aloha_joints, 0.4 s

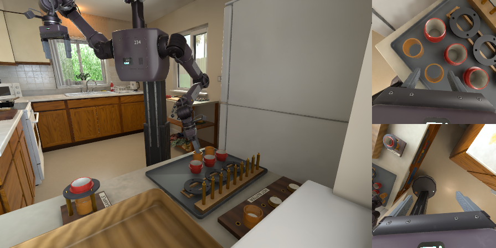R joints -9 139 37 122 -75 51 150, 374 -239 542, 0 0 -100, 0 -100 0, 110. L joints -53 18 -1 122 30 -74 87, 166 367 72, -6 34 -94, 98 19 1, 70. Torso joints 900. Base. Camera 1059 557 452, -93 -27 -26, -27 96 -1
[-0.919, 0.319, -0.019, 2.124, 0.529, -1.288, 1.519, 0.64, -0.154, 2.433, 0.644, 2.122, -1.301, 0.890, 2.616, 1.00, 0.900, 0.000, 0.000, 0.000]

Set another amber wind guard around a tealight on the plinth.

[-0.913, 0.311, -0.009, 2.120, 0.520, -1.289, 1.512, 0.64, -0.154, 2.433, 0.644, 2.122, -1.301, 0.891, 2.616, 1.00, 0.900, 0.000, 0.000, 0.000]
